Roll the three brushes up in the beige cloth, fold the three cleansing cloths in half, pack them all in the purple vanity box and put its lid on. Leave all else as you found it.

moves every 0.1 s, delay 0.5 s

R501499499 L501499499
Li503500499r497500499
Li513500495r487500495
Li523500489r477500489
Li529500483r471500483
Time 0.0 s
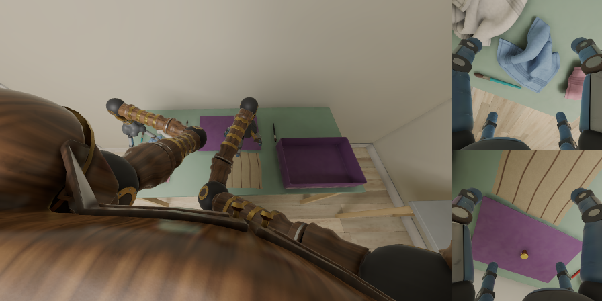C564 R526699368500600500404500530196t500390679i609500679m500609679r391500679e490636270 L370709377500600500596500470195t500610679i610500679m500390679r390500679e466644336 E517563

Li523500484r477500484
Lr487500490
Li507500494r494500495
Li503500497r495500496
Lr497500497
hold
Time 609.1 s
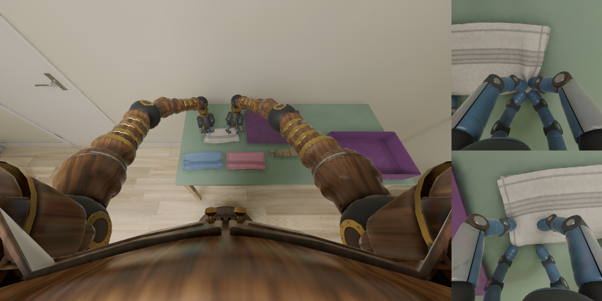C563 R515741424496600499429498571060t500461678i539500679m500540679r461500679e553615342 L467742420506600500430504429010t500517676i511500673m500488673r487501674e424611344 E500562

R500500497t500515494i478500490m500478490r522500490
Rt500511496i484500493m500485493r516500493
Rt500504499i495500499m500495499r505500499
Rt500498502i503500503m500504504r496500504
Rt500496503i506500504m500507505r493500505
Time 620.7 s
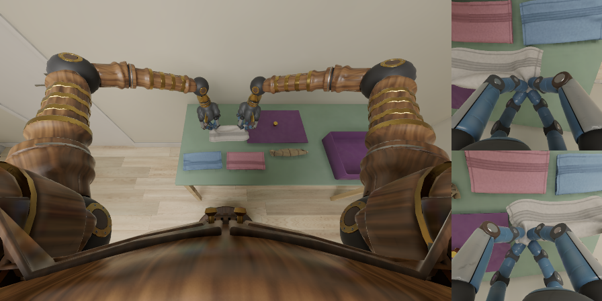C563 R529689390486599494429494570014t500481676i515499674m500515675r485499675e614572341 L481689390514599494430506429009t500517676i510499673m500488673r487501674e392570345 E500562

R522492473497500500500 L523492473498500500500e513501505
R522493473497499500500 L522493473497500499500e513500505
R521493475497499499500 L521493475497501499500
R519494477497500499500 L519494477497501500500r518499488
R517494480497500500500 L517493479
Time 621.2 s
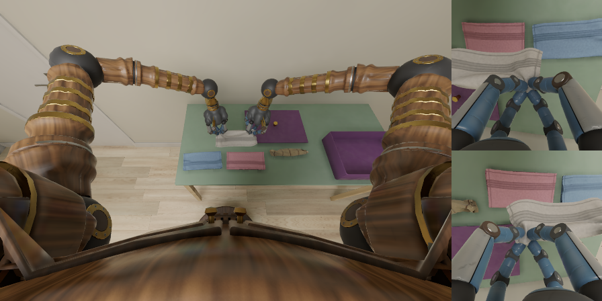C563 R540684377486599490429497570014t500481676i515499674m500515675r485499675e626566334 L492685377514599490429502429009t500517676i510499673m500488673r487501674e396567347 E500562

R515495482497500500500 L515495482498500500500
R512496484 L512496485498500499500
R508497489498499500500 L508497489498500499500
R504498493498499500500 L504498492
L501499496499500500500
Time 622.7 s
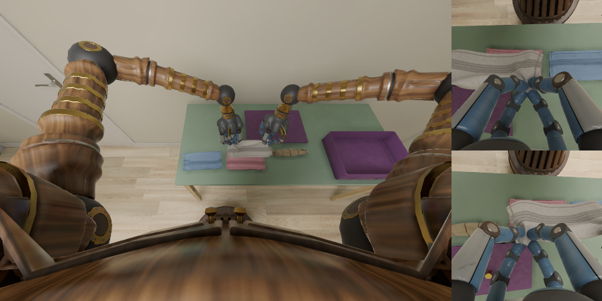C563 R557679358486598482428502569014t500481676i515499674m500514675r485499675e642560319 L509679358514597483429498430009t500517676i510499673m500488673r487501674e406566351 E500562

hold
B500499500
B500496500
B500491500
B500487500
B500483501
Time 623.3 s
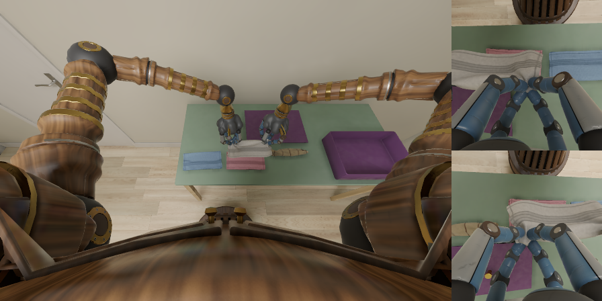C563 R557679358487598482428503569014t500481676i515499674m500514675r485499675e642560319 L509679358514597483429498430009t500517676i510499673m500488673r487501674e406566351 E500562

B500479501
B500474501
B500471500
B500467501
B500464501
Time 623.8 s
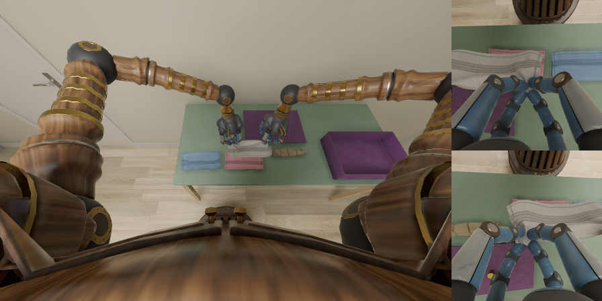C563 R557679358487598482428503569014t500481676i515499674m500515675r485499675e642560319 L509679358514597483429498430009t500517676i510499673m500488673r487501674e406566351 E500562

B501460501
B501457501
B500453501
B500451501
B500448501
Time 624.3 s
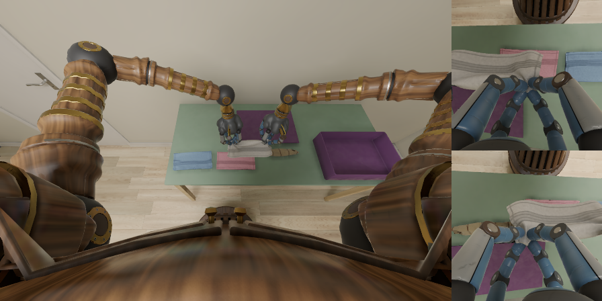C563 R557679358487598482428503569014t500481676i515499674m500515675r485499675e640560319 L509679358514597483429498430009t500517676i510499673m500488673r487501674e405566351 E500562

R500499498 B500446501
B500444501
B500442501
B500440502
B501439502
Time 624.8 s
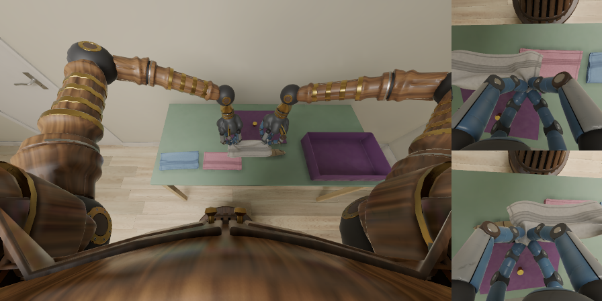C563 R557679358487598482428503569014t500481676i515499674m500515675r485499675e639560319 L509679358514597483429498430009t500517676i510499673m500488673r487501674e404566351 E500562

B501438501
B500437501
B500436502
B501436502
B501436501
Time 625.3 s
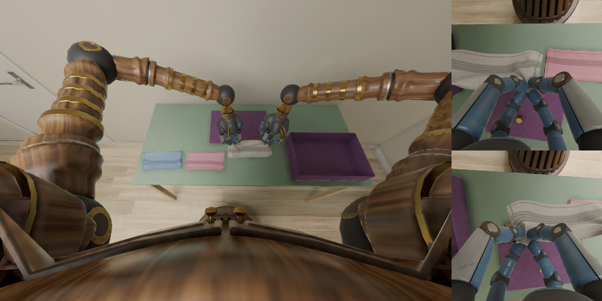C563 R557679358487598482428503569014t500481676i515499674m500515675r485499675e639560319 L509679358514597483429498430009t500517676i510499673m500488673r487501674e403566351 E500562

B500436501
B500437502
B500438502
B500439501
B500441501
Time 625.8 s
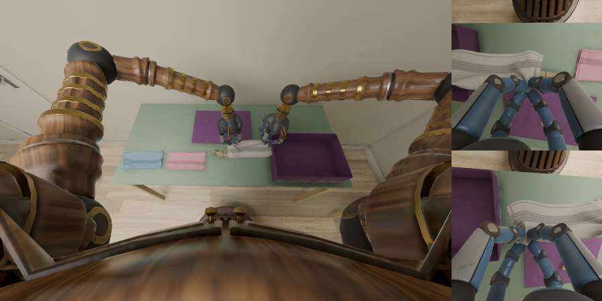C563 R557679358486598482428502569014t500481676i515499674m500514675r485499675e638560319 L509679358514597483429498430009t500517676i510499673m500488673r487501674e403566351 E500562

B501443501
B501445501
B500447502
B500449502
L498499498 B500452501
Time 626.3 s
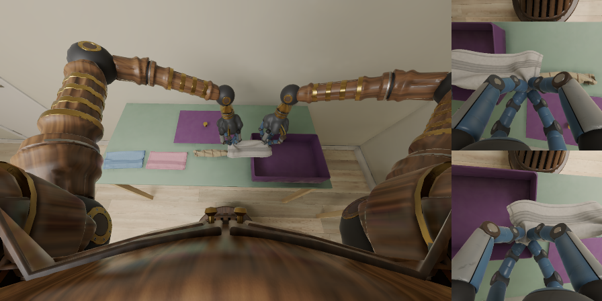C563 R557679358486598482428502569014t500481676i515499674m500514675r485499675e638560319 L509679358514597483429498430009t500517676i510499673m500488673r487501674e403566351 E500562

B500455501
B500458501
B500461501
B500465501
B500469501
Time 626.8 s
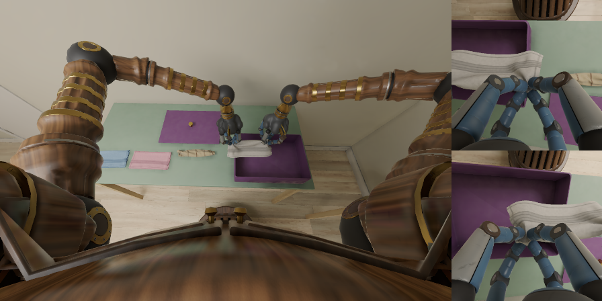C563 R557679358486597482428502569014t500481676i515499674m500514675r485499675e639560319 L508679358514597483429498430009t500517676i510499673m500488673r487501674e403566351 E500562

B501473500
B501476500
B500480501
B500485501
B500489500
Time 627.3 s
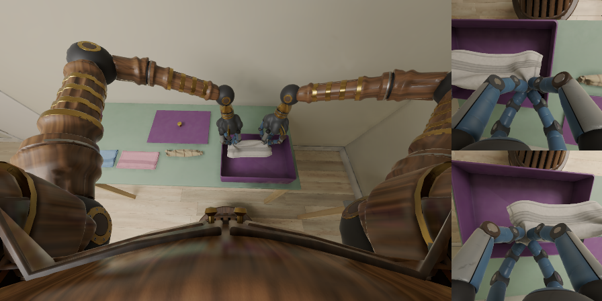C563 R556679358486597482428502569014t500481676i515499674m500514675r485499675e639560319 L508679358514597483429498430009t500517676i510499673m500488673r487501674e404566351 E500562

B500493500
hold
hold
hold
hold
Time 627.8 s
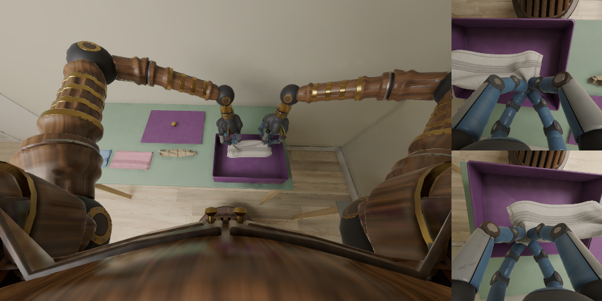C563 R556679358486597482428502569014t500481676i515499674m500514675r485499675e640560319 L508679358514597483429498430009t500517676i510499673m500488673r487501674e404566351 E500562

hold
hold
hold
hold
hold
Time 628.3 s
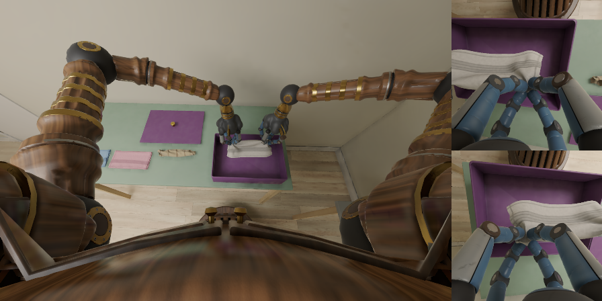C563 R557679358487598482428503569014t500481676i515499674m500514675r485499675e642560319 L509679358514597483429498430009t500517676i510499673m500488673r487501674e406566351 E500562

hold
hold
hold
R500501496 L500501497
R500504494499500500500 L500504495499501500500
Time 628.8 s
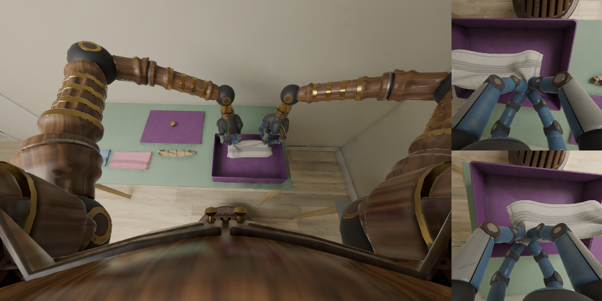C563 R557679358486598482428502569014t500481676i515499674m500514675r485499675e642560319 L509679358514597483429498430009t500517676i510499673m500488673r487501674e406566351 E500562

R501507491498501500500 L500508492498502500500
R501510488498501500500 L500511490498501500500
R501513485498501500500 L500514488498501500500
R502515484498501500500 L500516487498502500500
R503517484498501500500e500510501 L501517487498502500500e505513500
R502517485498500500500e499511500 L501517488e507511501
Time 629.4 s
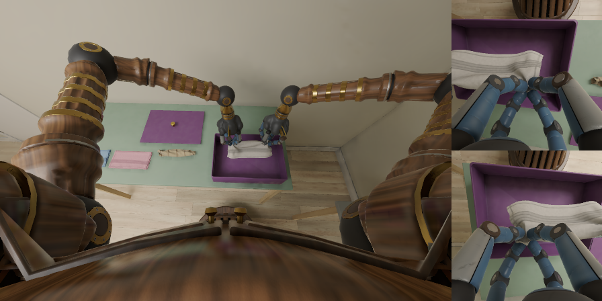C563 R557680357486597482428503569014t500481676i515499674m500514675r485499675e642560319 L509680357514597482428497430009t500517676i510499673m500488673r487501674e406567351 E500562

R501516487498500499500 L500516489499501500500
R501515489 L499515490498501500500
R500513491499501500500 L498514492
R499513493 L499514493
R500513494 L499513494t500485491
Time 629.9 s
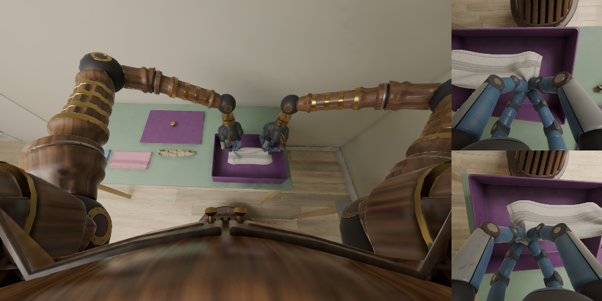C563 R558688350486597478429505571014t500481676i515499674m500514675r485499675e643565317 L510688351513597477426494433009t500517676i510499673m500488673r487501674e408574351 E500562

R500513494 L498513495500501500500e503510499
R499513494 L498513494e503509499
R499513495499499499500 L498513494i483501489m500517489e503509499
R499512496 L498513496e503509499
R499511496 L499512497499500500500e504510499
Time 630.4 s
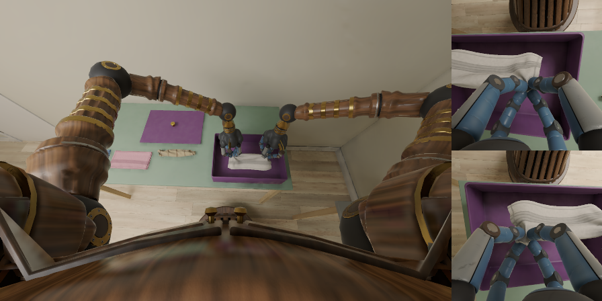C563 R559697345485596476430507571014t500481676i515499674m500515675r485499675e644572317 L510697347513596475426493433009t500517676i510499673m500488673r487501674e410580351 E500562

R500510496500500500500 L499511497e503509499
R500509498 L499510498
R499508501e496506503 L499508500501500500500
R499507503501500500500e495505504 L498507503r519500488
R499507506e495506504 L498507507502500500500
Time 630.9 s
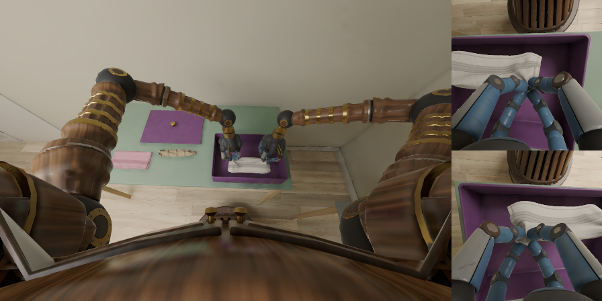C563 R559705343486596475429508570014t500481676i515499674m500515675r485499675e642577317 L510705345513596475425492434009t500517676i510499673m500488673r487500674e412585350 E500562

R500506509502500500500e495506504 L499506510
R500505513 L499505512502499500500
R500505513502501499500 L500505513502499500500
R500505513502501499500 L499505513502500500500
R500505512503500500500 L499505512503500500500
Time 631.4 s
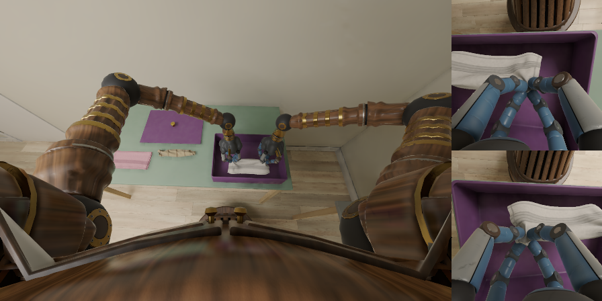C563 R559710343486596475430508571014t500481676i515499674m500515675r485499675e641580318 L510710345513596474425492434009t500517676i510499673m500488673r487501674e413588350 E500562

R499505511503500500500 L499505511503499500500
R500505510504501500500 L499505510504499500500
R499505509504501500500 L499506509504500499500e504500501
R500505509504500500500 L499506509504500499500e505500501
R500505510505500499500 L499505510505499500500e504502500
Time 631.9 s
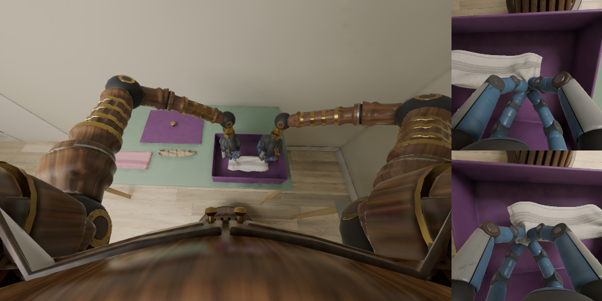C563 R559714350486597478430506571014t500481676i515499674m500515675r485499675e639583319 L510714352513597477426494434009t500517676i510499673m500488673r487501674e415590350 E500562

R500505510505501499500 L499505510505499500500e504502500
R499505509505501500500 L499505509505500500500
R500505509505501500500 L499505509505500500500
R500505508505501500500 L499505509505499500500
R500505508504501500500e496503503 L499505508505499500500
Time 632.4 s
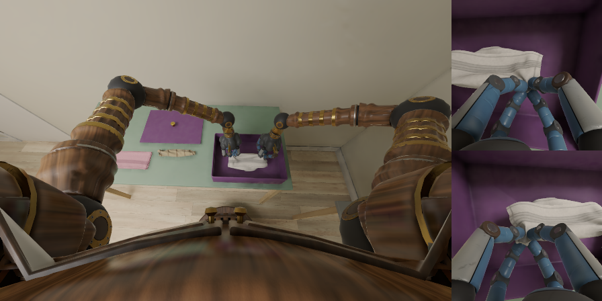C563 R559717356486598484430501572014t500481676i515499674m500515675r485499675e638585320 L510718358514598483426499433009t500517676i510499673m500488673r487501674e416591350 E500562

R500505509505500499500 L499506508505499500500
R499505509505500499500 L499506508504499500500m500518489
R499506508505501500500 L499506508505500499500
R500506508505501500500 L499506508505500499500
R500506507505501500500 L499507507505499500500
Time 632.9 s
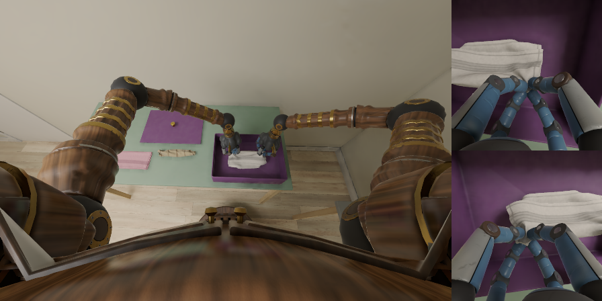C563 R560721362486599493432495573014t500481676i514499674m500515675r485499675e638588319 L511721364514599492427505432009t500517676i510499673m500488673r487500674e418591350 E500562

R499506507506501500500 L499507507506499500500
R499507507506501500500 L499507507506499500500e507502501
R500507507505501499500 L499506508505499500500
R500507507505501499500 L499506508505499500500
R499506507506501500500 L498507506506499500500
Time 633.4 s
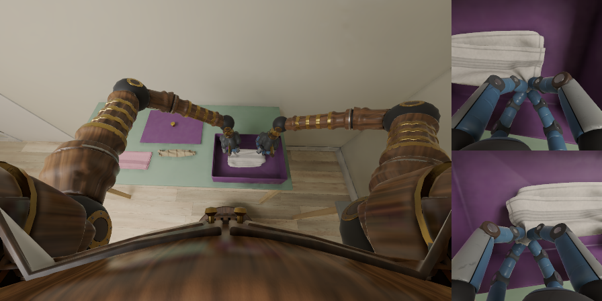C563 R560725368486599501432490573014t500481676i514499674m500515675r485500675e637590320 L511725370514599500428511432009t500517676i510499673m500488674r487500674e419593350 E500562

R499506506506501500500 L499507506506500500500
R500506506506501500500e498508498 L499507505505500499500
R500507505505500500500e497509499 L499507504505499499500
R499507504505500499500e498511497 L499507504505499500500
R499506503505501499500 L499506504505499500500
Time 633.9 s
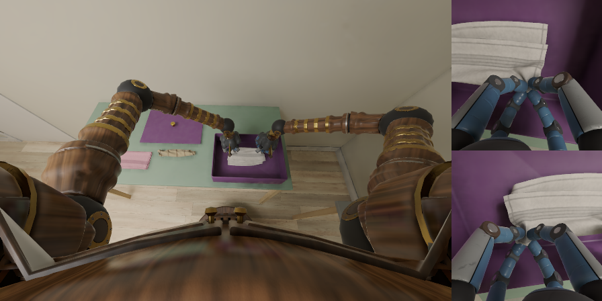C563 R560729373487599511433483573014t500482675i514499674m500515675r485500675e636594318 L511729375514599510429517432009t500517676i510499673m500488674r487500674e421594350 E500562

R500506503505501500500 L499506504505499500500
R500507503504501500500 L499507503505500500500
R500507503504501500500 L499507502504500500500
R499506503504501500500 L499506503504499500500
R499505502504500499500 L499506502504499500500
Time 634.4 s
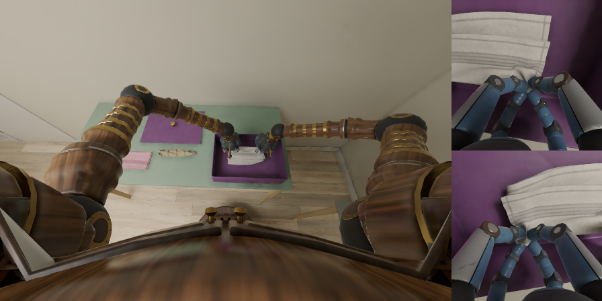C563 R560733377487597520434476571014t500482675i514499674m500515675r485500675e636599316 L511733378515597519430524433009t500517676i510499673m500488674r487500675e422598349 E500562

R500503501504500499500 L499504500503500500500
R499502500503500500500 L499502500503500500500e503503499
Le503501500
L499500500
hold
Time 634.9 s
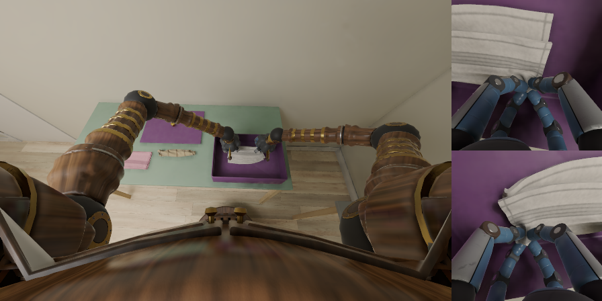C563 R560737379487595527435471571014t500482675i514499674m500515675r485500675e636605312 L511737381514595527430529434009t500517676i510499673m500488674r487500675e422603347 E500562

hold
hold
hold
R500499499
hold
R500500500
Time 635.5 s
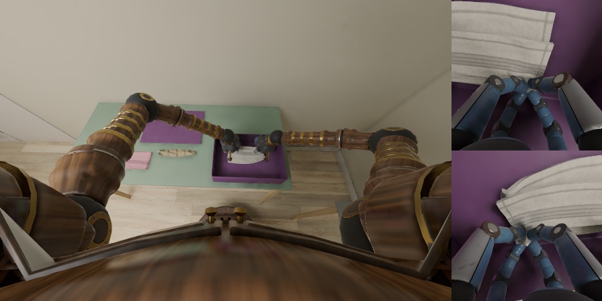C563 R560738380488594531435469569014t500482675i514499674m500515675r485500675e637608311 L511738382514594530431531435009t500517676i510499673m500488674r487500675e423605347 E500562

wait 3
R499497499499500500500 L498498499499500500500
R499495498497500500500 L498496498497500500500e496502498
R499493497496500500500 L499494497496501500500e493503497
R499491495495499500500 L499492495495501500500e495500499
R499489494495499500500 L498489494495501500500
R500488494494499500500e499490507 L499488494494501500500
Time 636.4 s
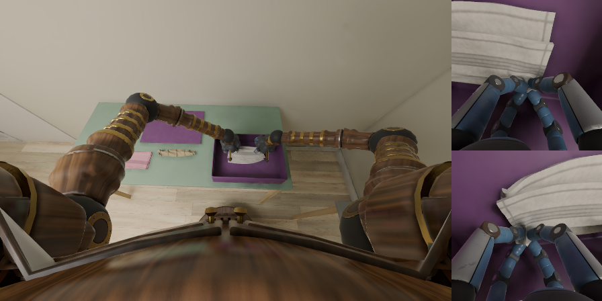C563 R560738380488594531435469569014t500482675i514499674m500515675r485500675e637608311 L511738382514594530431531435009t500517676i510499673m500488674r487500675e423605347 E500562

R500487494494499500500e500493504 L499488494494501500500
R500487494494499500500e500492504 L499487493494501500500
R499488493493499500500e498492506 L498488493493501500500
R499490493493499500500e497490508 L498489494493501501500
R499490493494499500500 L498491494494500501500
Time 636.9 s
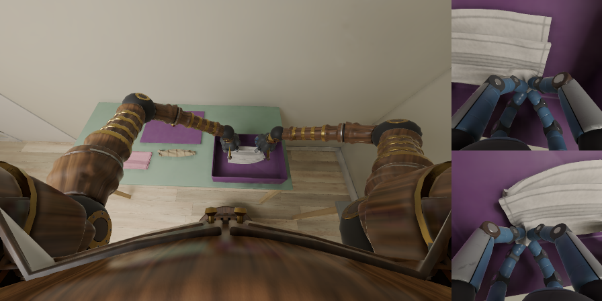C563 R560735378487596524434474571014t500482675i514499674m500515675r485500675e636602314 L511735380514596523430526434009t500517676i510499673m500488674r487500675e420604346 E500562

R499490493494499500500 L499491493494500500500
R499491492493499500500 L499491492493501500500
R499491491493499500500 L498490491493501500500
R499490491493499500500 L498491491494501500500
R499491491493499499500 L498491491494501500500e501498501
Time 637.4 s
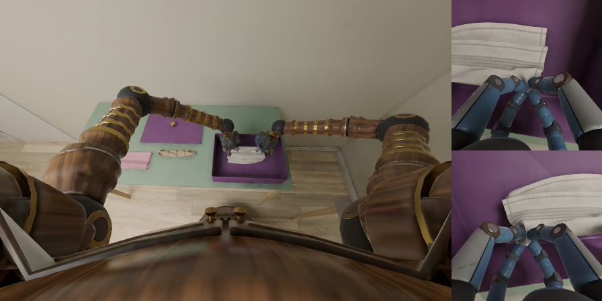C563 R560729375486598512433482572014t500482675i514499674m500515675r485500675e637597316 L511729377514598511429518432009t500517676i510499673m500488674r487500675e419598348 E500562

R499492491493499500500 L499492491493501501500e503497501
R500492491493499500500 L499492492493501501500e504499501
R500493493494499500500 L499493492494501500500
R499494494495499500500 L499494493495501500500
R499495495495500500500 L498496495495501500500
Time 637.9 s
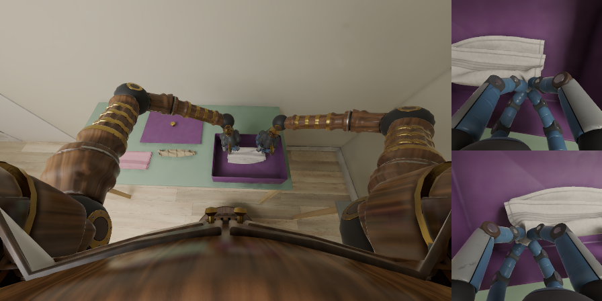C563 R560724370486599500432490573014t500482675i514499674m500515675r485499675e637593318 L511725372514599499428510431009t500517676i510499673m500488674r487501675e417596348 E500562

R499496496496500500500 L499497496496501500500
R499498498498499500500
L499499499499500500500
hold
hold
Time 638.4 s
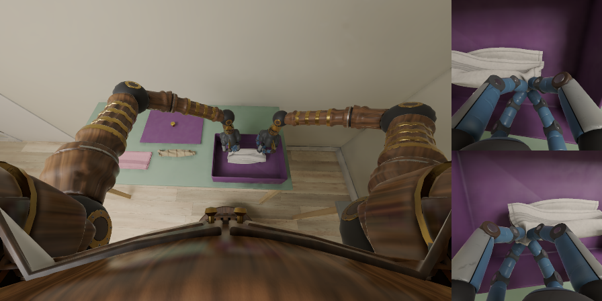C563 R560721366486598489431498572014t500482675i514499674m500515675r485499675e636591320 L511721368514598488427502432009t500517676i510499673m500488674r487501674e417595349 E500562

hold
hold
hold
hold
hold
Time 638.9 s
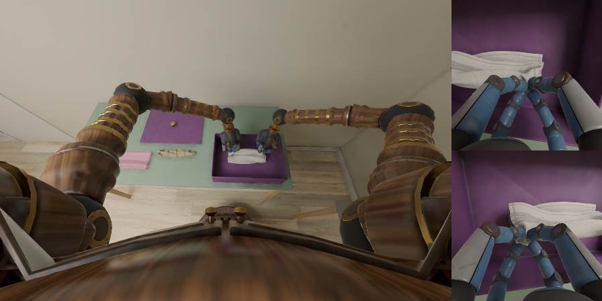C563 R560720365486598485431501572014t500482675i514499674m500515675r485499675e635591320 L511720367514598484426499433009t500517676i510500673m500489674r487501674e417596348 E500562

hold
R499498498499500500500 L498498498499500500500
R499496497497500500500e495499505 L498497498498500500500
R500494497497500500500 L499494497498501500500
R500492497497500499500 L499492496497501500500
R499491496496499500500 L499492495496500501500
R499492495496499500500 L499492496497500501500
R500494496497500500500 L499494496497501500500
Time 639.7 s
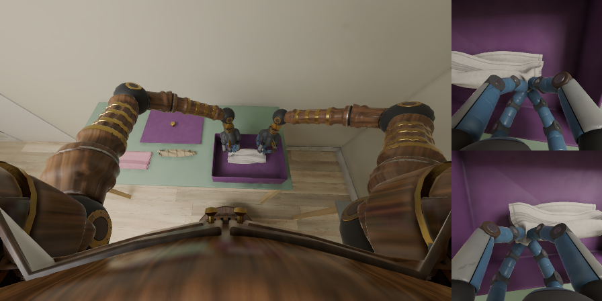C563 R560720365485598485431501572014t500482675i514499674m500515675r485499675e635591321 L511720367514598483426499432009t500517676i510500673m500489674r487501674e417596348 E500562

R499495497498500500500 L498496497
L498497498
L499498499499500500500
hold
hold
